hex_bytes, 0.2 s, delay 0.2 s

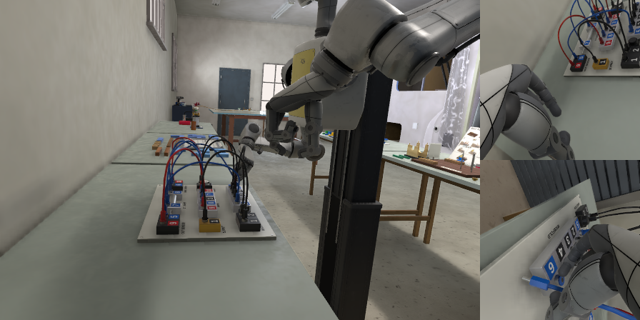R -1 335 1263, -52 84 -17, 31 0 -95, 12, tips 16 31 122, 18 71 124, 7 47 80, -11 43 71. L 97 98 554, 0 100 0, 81 0 -59, 12, tips 16 -31 122, 18 -71 124, 7 -47 80, -11 -44 72. Base. Camera 400, 1 20 98, 100 -5 0

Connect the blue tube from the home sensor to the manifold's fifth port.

7FA7F8823800800800F7A80380680B8007FC80B80180B7FD80D803809800800800800800800E22800800800800800800800800800800800800800800800
